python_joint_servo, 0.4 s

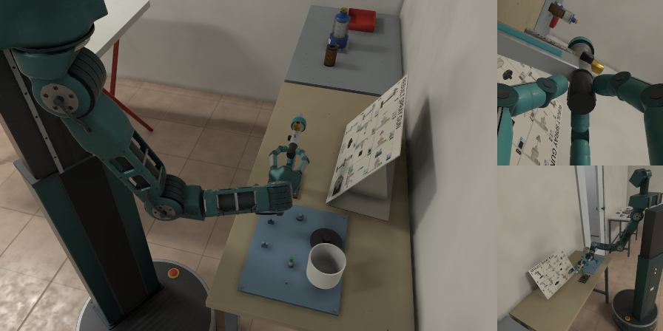R joints -45 16 82 48 -84 -74, 239 480 969, -51 86 0, 0 0 100, 27, tips 0 -22 152, 19 11 152, -19 11 152. Torso joints 718. Base. Camera 718 -205 1735, -49 52 -70, 71 70 2
arm.servo_j([-0.792, 0.287, 1.435, 0.840, -1.474, -1.287])
arm.gripper.move(0.027)
arm.move_thumb(0.000, -0.022, 0.152)
arm.move_index(0.019, 0.011, 0.152)
arm.move_middle(-0.019, 0.011, 0.152)
torso.move(0.718)
base.move(0.000, 0.000, 0.000)

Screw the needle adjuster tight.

arm.servo_j([-0.826, 0.164, 1.568, 0.786, -1.072, -1.700])
arm.gripper.move(0.019)
arm.move_thumb(0.000, -0.017, 0.152)
arm.move_index(0.016, 0.009, 0.153)
arm.move_middle(-0.015, 0.009, 0.152)
